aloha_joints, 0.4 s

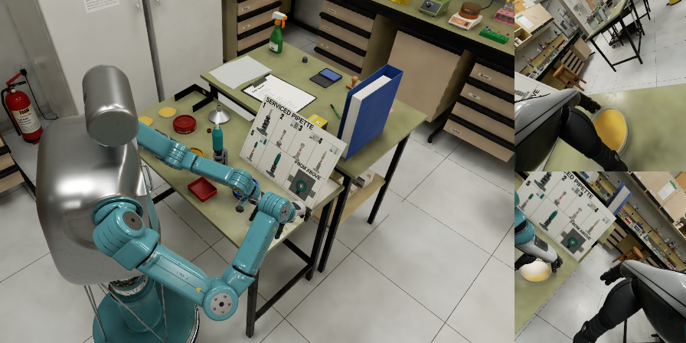R joints 50 32 -28 106 43 -89 14, 550 -199 207, 0 0 -100, 92 39 0, 96, tips 15 -12 123, 21 106 124, 4 106 125. L joints 44 2 -53 77 10 -67 36, 544 -21 21, 0 0 -100, -95 30 0, 96, tips 15 13 123, 21 -104 125, 4 -107 125. Torso joints 312. Base. Camera 169 -858 1226, 25 65 -72, 95 -32 4
[0.773, 0.043, -0.923, 1.337, 0.170, -1.178, 0.626, 1.00, 0.015, 0.013, 0.123, 0.021, -0.104, 0.125, 0.004, -0.107, 0.125, 0.873, 0.556, -0.490, 1.845, 0.759, -1.555, 0.243, 1.00, 0.015, -0.012, 0.123, 0.021, 0.106, 0.124, 0.004, 0.106, 0.125, 0.312, 0.000, 0.000, 0.000]

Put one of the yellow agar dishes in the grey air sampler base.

[0.769, 0.042, -0.924, 1.328, 0.166, -1.167, 0.627, 0.98, 0.015, 0.008, 0.125, 0.021, -0.099, 0.125, 0.004, -0.103, 0.125, 0.873, 0.556, -0.489, 1.845, 0.759, -1.555, 0.243, 1.00, 0.015, -0.012, 0.123, 0.021, 0.106, 0.124, 0.004, 0.106, 0.125, 0.312, 0.000, 0.000, 0.000]
